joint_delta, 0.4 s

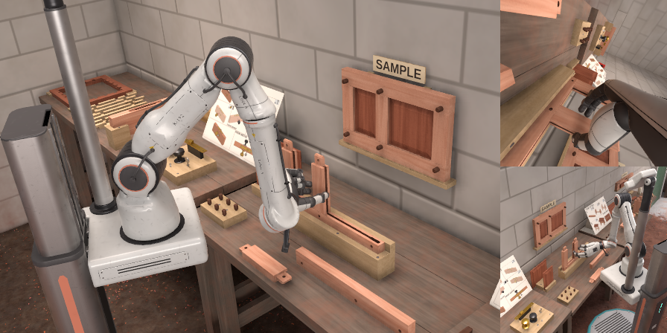R joints 18 40 135 -54 -91 -49, 547 116 176, 88 39 -27, -41 91 -1, 51, tips 19 30 177, 33 103 178, 9 102 178, -14 61 80, -31 60 73. Torso joints 560. Base. Camera 100 -1293 1044, 16 87 -46, 97 -23 -10

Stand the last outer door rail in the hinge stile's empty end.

R575439567497525619515t501492500i501507500m500509499r500496509l501497508 B500500500
